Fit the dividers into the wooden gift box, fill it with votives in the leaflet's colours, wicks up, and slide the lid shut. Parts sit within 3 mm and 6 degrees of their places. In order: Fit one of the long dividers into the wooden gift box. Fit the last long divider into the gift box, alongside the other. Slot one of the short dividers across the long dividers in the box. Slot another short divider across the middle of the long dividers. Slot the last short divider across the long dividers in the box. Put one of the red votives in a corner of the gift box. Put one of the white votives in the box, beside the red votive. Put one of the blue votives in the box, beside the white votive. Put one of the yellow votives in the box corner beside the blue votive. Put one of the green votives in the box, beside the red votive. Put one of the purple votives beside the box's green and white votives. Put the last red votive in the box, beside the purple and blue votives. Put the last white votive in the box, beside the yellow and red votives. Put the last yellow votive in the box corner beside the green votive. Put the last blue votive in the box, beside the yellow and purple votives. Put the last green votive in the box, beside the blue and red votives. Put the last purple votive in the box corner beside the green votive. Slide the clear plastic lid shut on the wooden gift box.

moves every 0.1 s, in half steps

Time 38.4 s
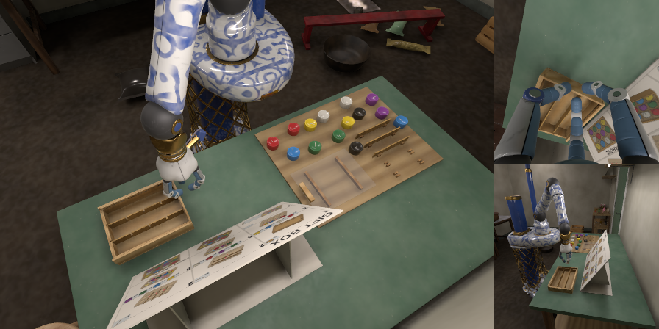C558 R463664334498600497544499410020t500482647i515509646m484509646e485537378

R606490539501500498500
R604494540
R604494540
R606494539
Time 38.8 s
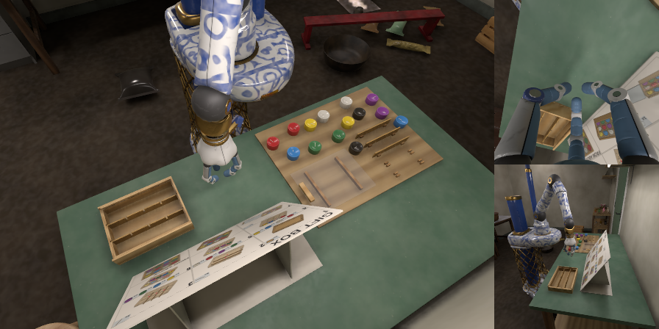C558 R485662343499600498544499410020t500482647i515509646m484509646e497531385

R607496541
R604498540
R604498540
R606496539e559494533
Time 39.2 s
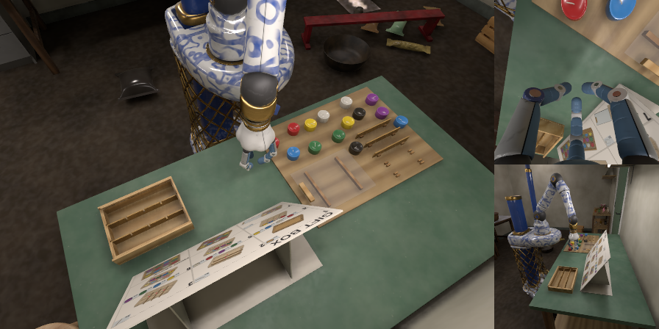C558 R508662352498600498545499410020t500482647i515509646m484509646e509528392

R606496539501500498500e558496536
R606498539
R604500540
R604498540
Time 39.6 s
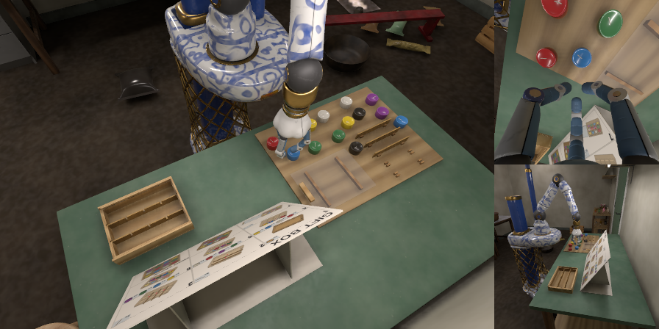C558 R530661361499600498544499410020t500482647i515509646m484509646e521527401

R606498539
R606500539
R604500540
R604500540501498498500
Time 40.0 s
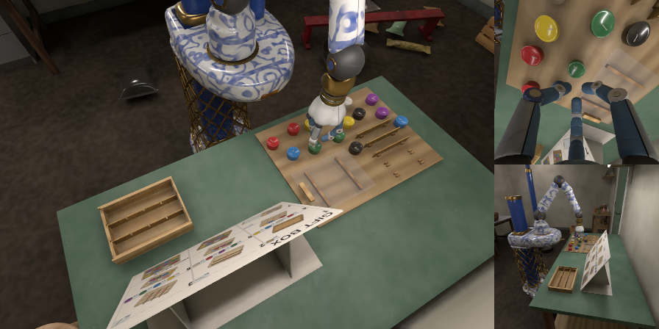C558 R553661370499600499545499410020t500482647i515509646m484509646e532529409

R604500540
R604500540
R607500541e549524540
R606502539
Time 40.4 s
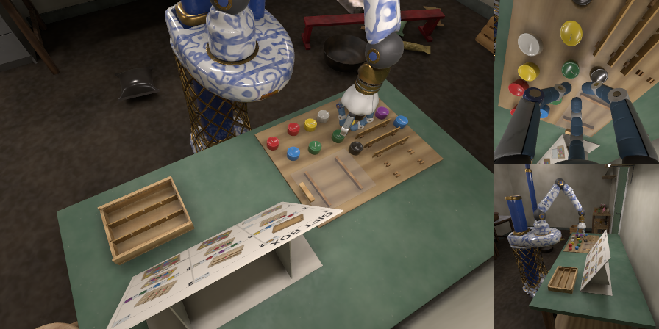C558 R575662380499600499545500411020t500482647i515509646m484509646e542533417

R602502540
R595504536
R586504532
R571506526
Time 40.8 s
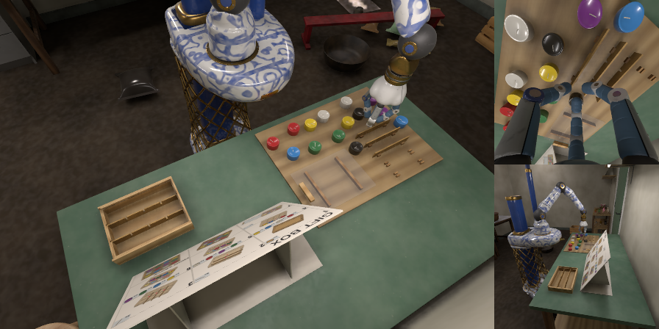C558 R595662387499600500545500411020t500482647i515509646m484509646e551540424

R553506519
R532506512
R516506506
R507504502
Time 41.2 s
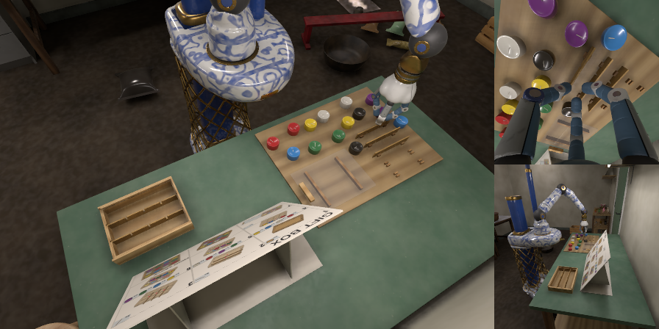C558 R601664390499600500545500411020t500482647i515509646m484509646e555544426

hold
hold
hold
R499518502
R499538502
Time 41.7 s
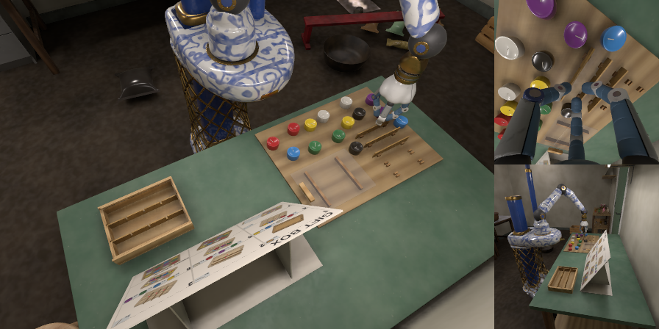C558 R601665390500600500545500411020t500482647i515509646m484509646e556545425

R500548500
R502544499
R500532500
R500520500
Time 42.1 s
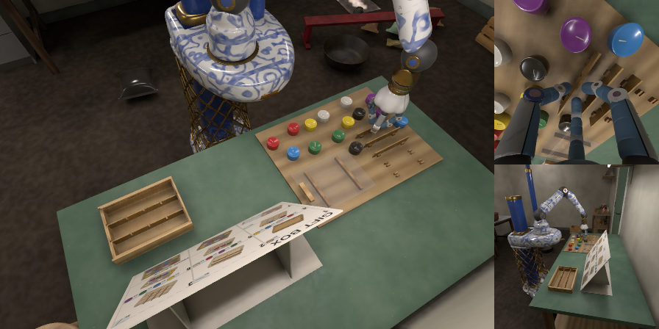C558 R602675390499600500545500411020t500482647i515509646m484509646e559550423

R500508500
hold
R498500501
hold
Rt500503500i498499500m502499500
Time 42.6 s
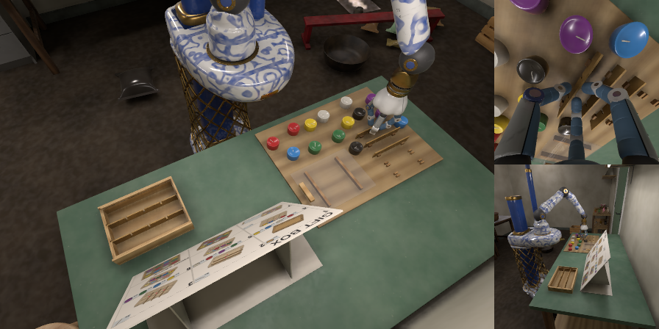C558 R601676390500600500545500411020t500482647i515509646m484509646e560551423

Rt500505500i497498500m504498500
Rt500505500i496498500
Rt500505500i496498500m504498500
Rt500505500i496498500m504498500
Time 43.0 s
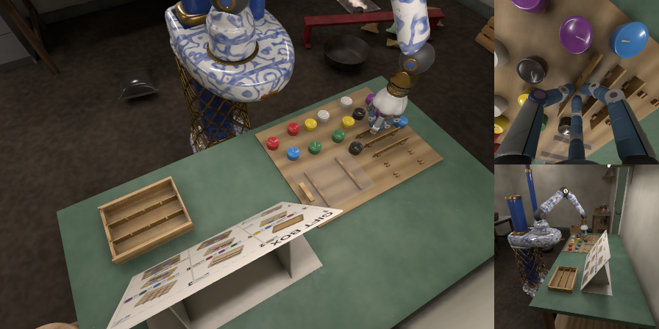C558 R601676390500600500545500411010t500488647i511507646m488507647e560551423

Rt500505500i496498500m504498500
Rt500501500i496497500m504497500
Ri500499500m505497500
Rm505496499
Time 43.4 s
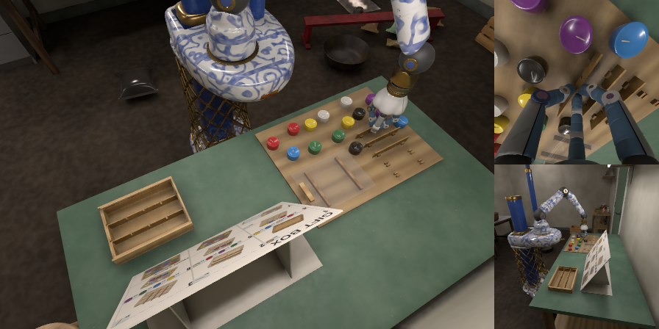C558 R601676390500600500545500411005t500489647i509506647m492505648e560551423

Rt500502499i499499499m504497499
Rt500512494i487492492m512492492
Rt500522487i475485482m522486481
R500498500t500528481i470482474m529482472
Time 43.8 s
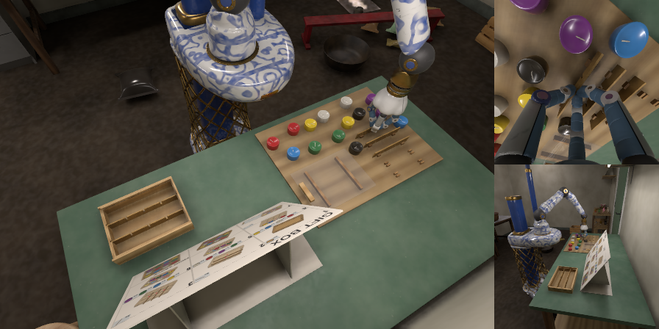C558 R601676390500600500545500411000t500491646i506504645m495504646e560551423

R500486500t500526482
R498474499500498500500
R488460495500494500500t500525483
R472454489500488500500
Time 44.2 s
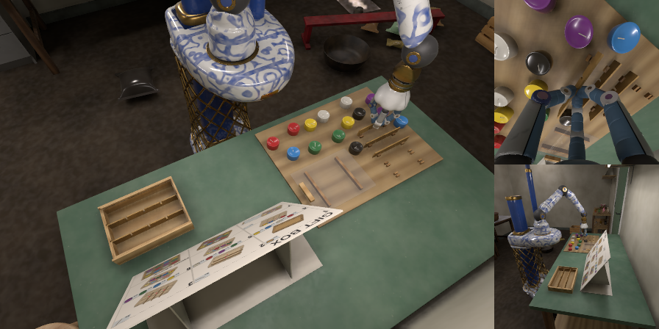C558 R600669389500600500548500412000t500491646i505504645m495504646e557547423

R442460477500484500500
R416472465502480499500e456456475
R401482459502478501500e452460470
R399488459501478502500
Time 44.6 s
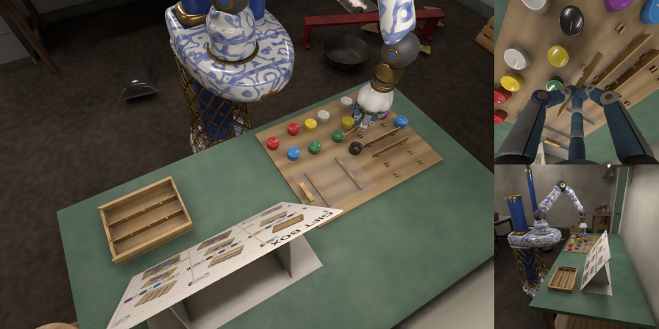C558 R582664382501600500561500420000t500491646i505504645m495504646e548538419

R399492459501476502500
R399492459501476502500
R399494459501478502500
R399494457501478502500
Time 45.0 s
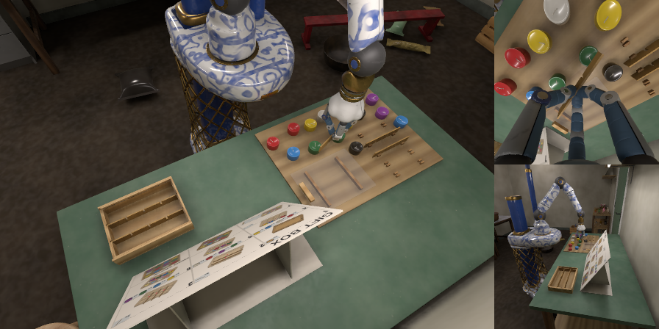C558 R561662373501600500573499432000t500491646i505504645m495504646e536531410

R399496457501478502500
R397496458501478502500
R399498459501478502500
R399498459501478502500
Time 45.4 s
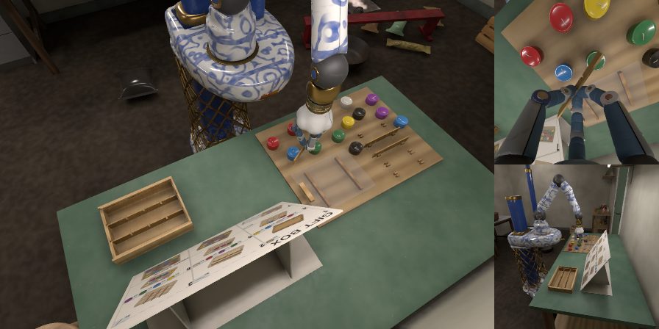C558 R539662363501600500584500445000t500491646i505504645m495504646e524528401

R399498459501478502500
R399498459500476500500
R399498459500476500500
R399498459499478502500
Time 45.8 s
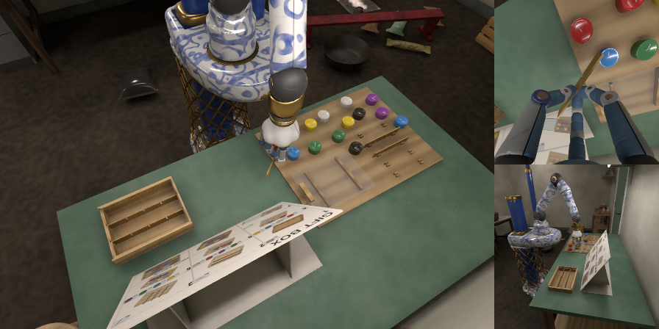C558 R518661354501600500592499461000t500491646i505504645m495504646e510527394

R399500459499478502500
R399500459501478502500
R399500459501478502500
R399500459501478502500
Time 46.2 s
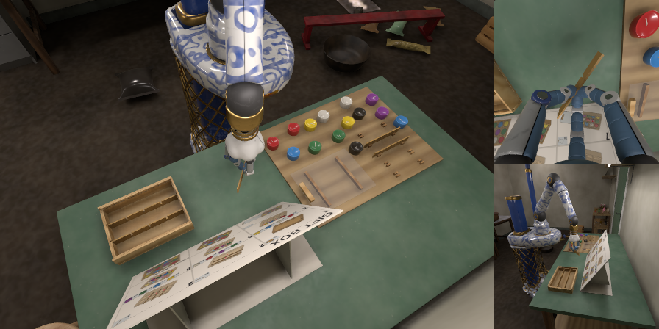C558 R497661344500600500597500477000t500491646i505504645m495504646e497529388

R399500459500478500500e446514478
R399500459498476501500
R399502459498476501500
R399502459501478502500
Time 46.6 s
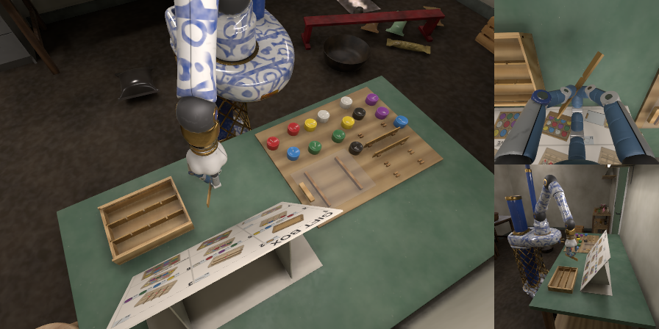C558 R475662335501600500600499494000t500491646i505504645m495504646e485532383

R399504459501478502500
R402506461499478502500
R409508463498478501500
R418510467500478500500
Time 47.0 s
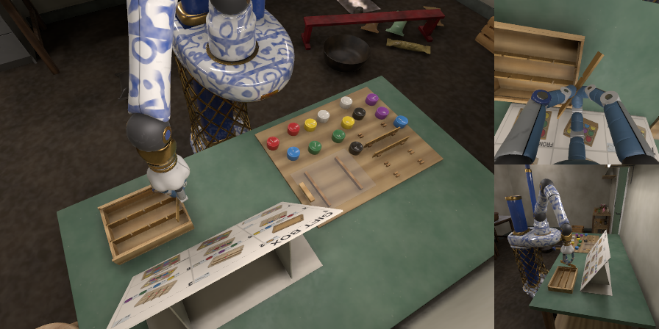C558 R455663326501600500599499511000t500491646i505504645m495504646e472539379

R434512473500476500500
R450512478498478501500
R470510488499484502500
R488510495499490502500
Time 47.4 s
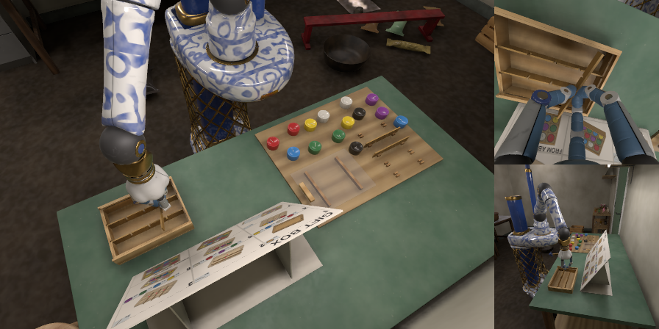C558 R446666322500600500597500525000t500491646i505504645m495504646e464544377

R498506499
hold
hold
hold
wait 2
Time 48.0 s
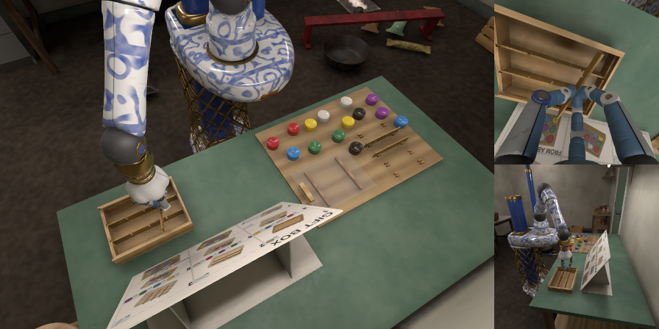C558 R446666322500600500597500526000t500491646i505504645m495504646e464545376

R502502501498498501500
R502504501496498501500
R501506502498496501500
R500510500500490500500
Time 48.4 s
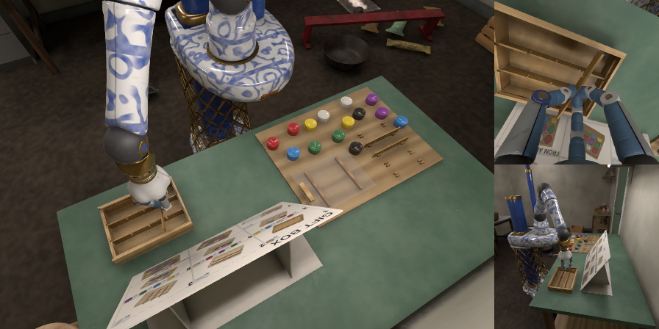C558 R446667322500600498596501528000t500491646i505504645m495504646e464545376

R500512500500484500500
R500512500500478500500
R501510502500478500500
R500510500500482500500
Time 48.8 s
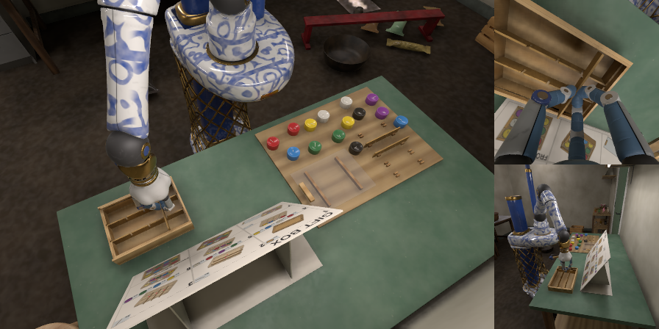C558 R446670322500600498591501542000t500491646i505504645m495504646e462546376

R500514500500490500500
R500516500
R500518500
R500518500
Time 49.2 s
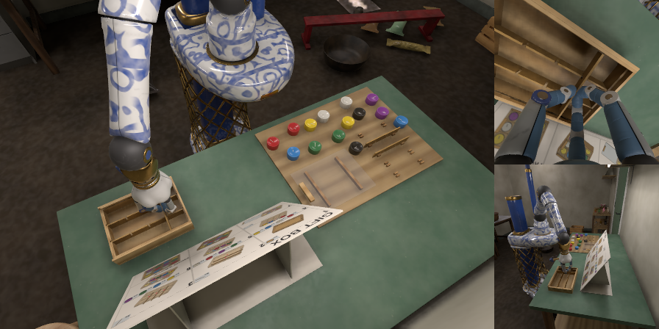C558 R446674322500600498589501545000t500491646i505504645m495504646e461548375

R500518500
R500516500
R500510500
hold
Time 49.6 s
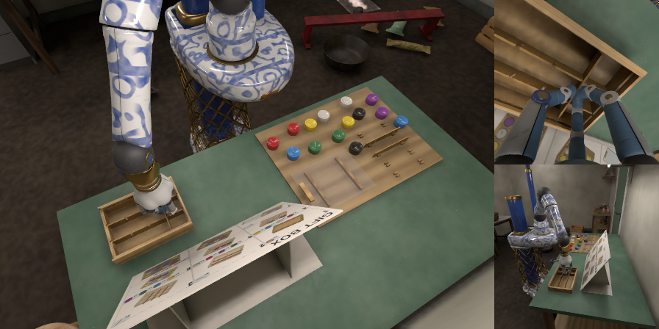C558 R446676322500600498589501545000t500491646i505504645m495504646e461551373

hold
Rt500519488i478487483m522486482
Rt500507497i492495495m508495495
Rt500499500i501500500m499500500
Rt500499500i501500500m499500500
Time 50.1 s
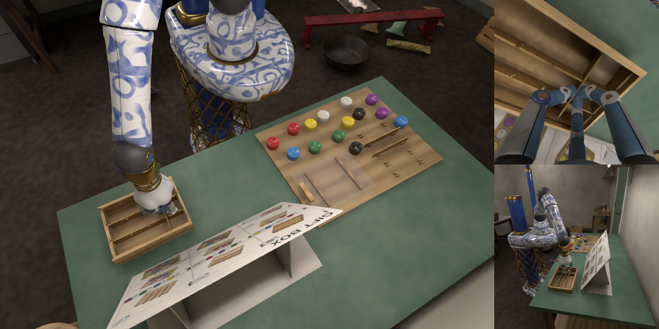C558 R446676322500600498589501545001t500490647i506505645m494505646e461550373

Rt500499499i501501499m499501499
Rt500499499i502501499m499501499
Rt500497499m497501499
Ri502501500
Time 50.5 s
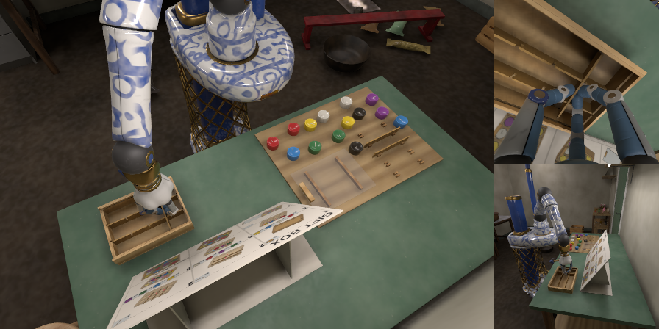C558 R446676322500600498589501545005t500488646i508506645m493506645e461550373

hold
Rt500500501m498501501
Rt500501500m497501501
R502498501m497501502
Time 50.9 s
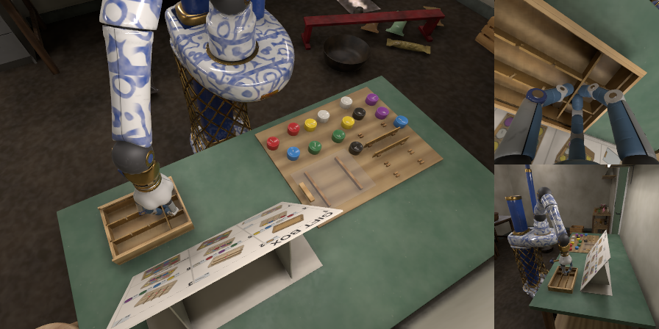C558 R446676322500600498589501545007t500486646i509507645m492506645e461550373

R504492501
R504482501
R504472501m498501500
R514464506500506500500t500499500i502500501m498501500
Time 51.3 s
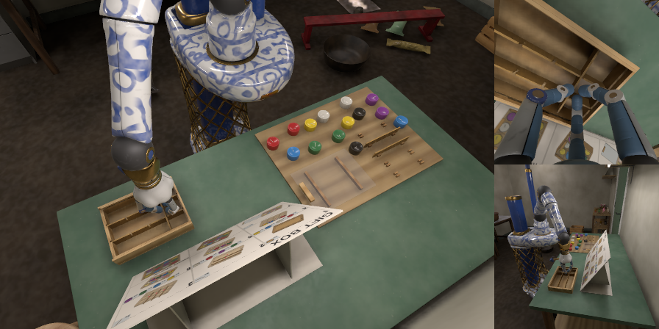C558 R447673323500600498589501545009t500487646i509507645m489507646e462548375

R532460512499512498500i503500501
R560464521499520498500t500499501i503501502
R585474528500524500500e564458513
R598482533500526500500t500499501e574462511
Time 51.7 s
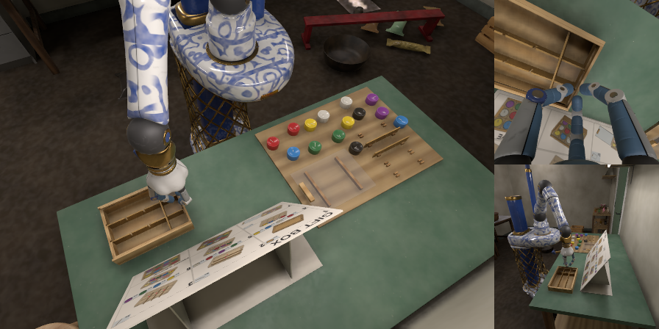C558 R458665327500600497595501533013t500486647i512507646m488508646e470539379

R603486534502526499500i501500500m499500500
R601490536502526499500
R603492534499526498500
R603494534499528498500
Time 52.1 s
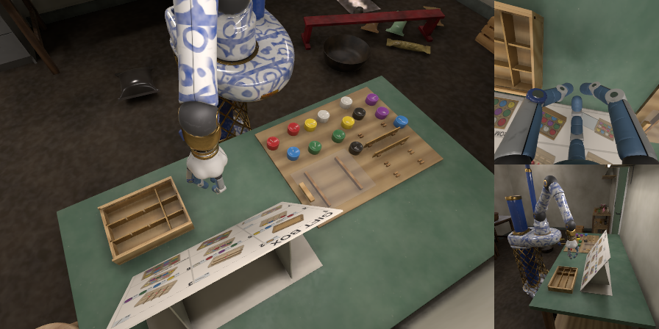C558 R480663335499600497599501513014t500485647i513507646m487508646e485533382

R601494534501526498500
R601496534502526499500
R601496536502526499500
R603496534501526498500
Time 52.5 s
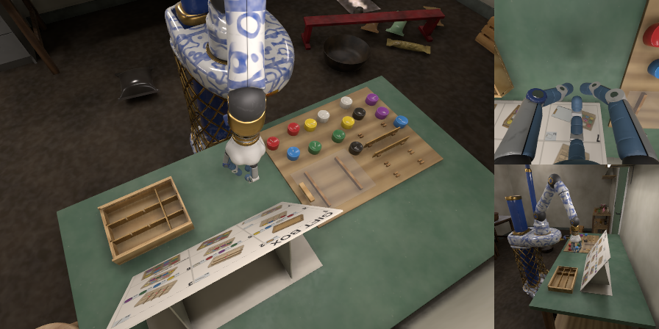C558 R502662343499600498600501493014t500485647i513507646m487508646e499530387

R601498534499526498500
R603498534499526498500
R603498536501526498500
R603498534501526498500
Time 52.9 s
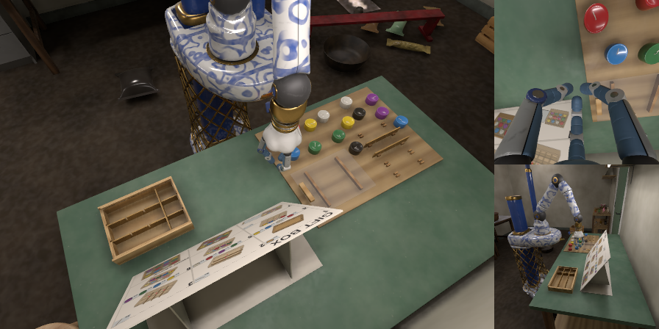C558 R524662351500600499597500474014t500485647i513507646m487508646e513529392

R603498534500526500500
R603498536500526500500e566508536
R601498536499526498500e562510537
R601498534499526498500
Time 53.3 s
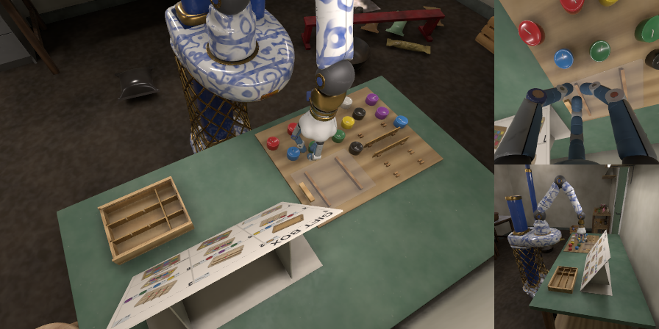C558 R546661359499600499590500455014t500485647i513507646m487508646e526530400

R601500534501526498500
R603500534501526498500
R603500534499526498500
R601500534499526498500
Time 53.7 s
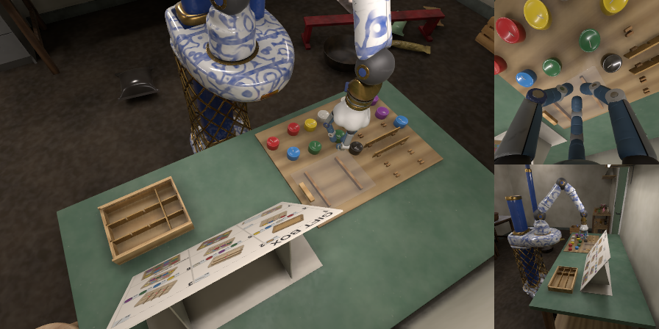C558 R567662367499600499579500439014t500485647i513507646m487508646e538534408

R601500536499526498500
R601502536499526498500
R601502534499526498500
R594504532499526498500
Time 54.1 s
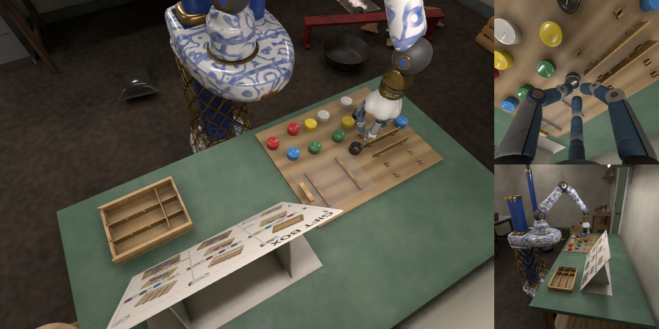C558 R589662375499600499565500424014t500485647i513507646m487508646e549540415

R583504529499526498500e542536532
R567506523499526498500e534532526
R551506519501524498500e526526518
R532506512501518498500
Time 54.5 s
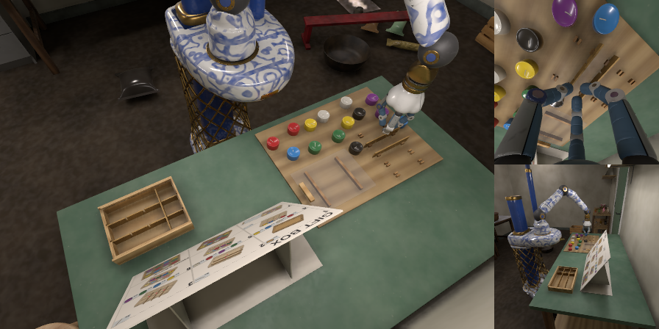C558 R604663381499600500550501413014t500485647i513507646m487508646e557547421

R516506504499512498500
R506504500499506498500
hold
hold
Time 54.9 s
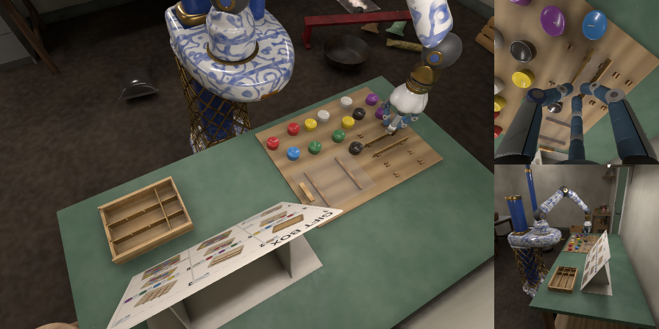C558 R606664381500600500545500410014t500485647i513507646m487508646e558549421

hold
R500518500t500497500i503502500m497501500
R500538500
R499546498m498501500
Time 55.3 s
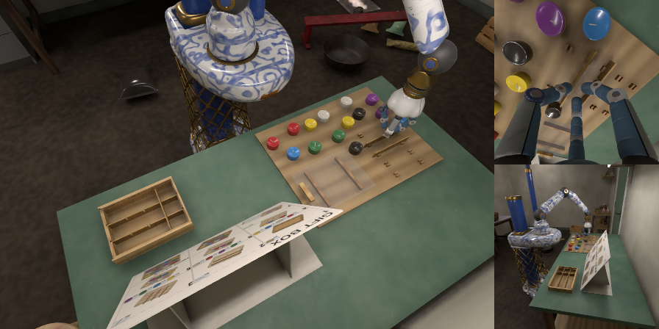C558 R606670381500600500545500411019t500483647i515509646m485509646e559551420

R498544499
R500532500
R500520500
R500508500
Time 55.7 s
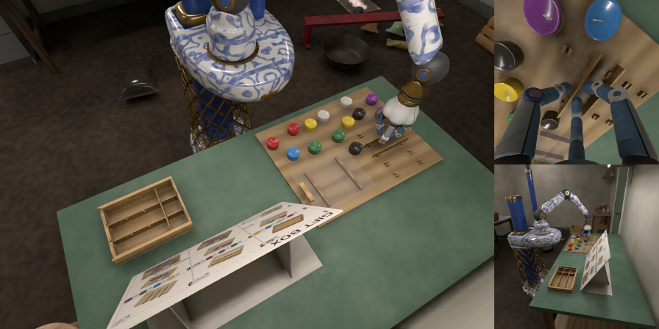C558 R606676381500600500545500411020t500482647i516509646m485509646e562555419

hold
hold
Rt500506499i496498500m504498500
hold
Rt500506500i496498500m504498500
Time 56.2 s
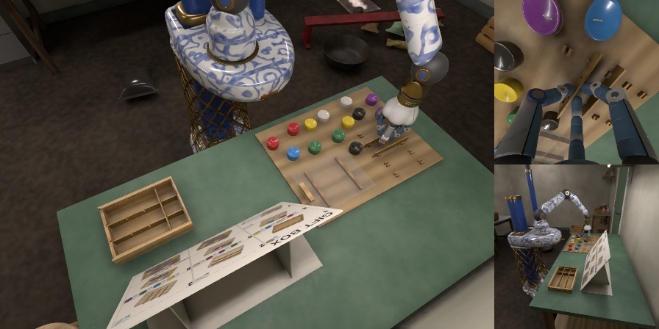C558 R606676381500600500545500411012t500487646i513508647m487507646e562556419

Rt500504500i496497500m504497500
Rt500504500i496497500m504497500
Rt500505500i496497500m504497500
Rt500499500i495497500m500500499
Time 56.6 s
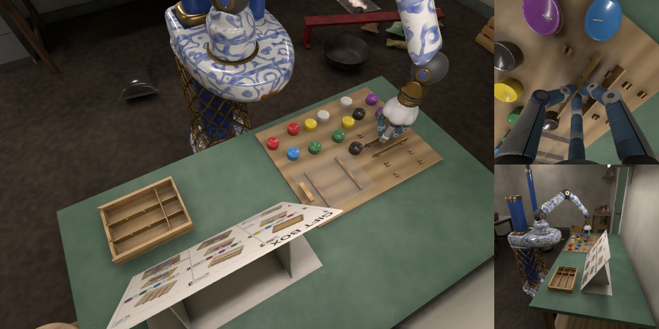C558 R606676381500600500545500411006t500490647i510506647m490506647e562555419

Rt500499499i495497499m499500499
Rt500499499i494496499
Rt500509497i493496496m508495497
Rt500519491i483489487m520488488
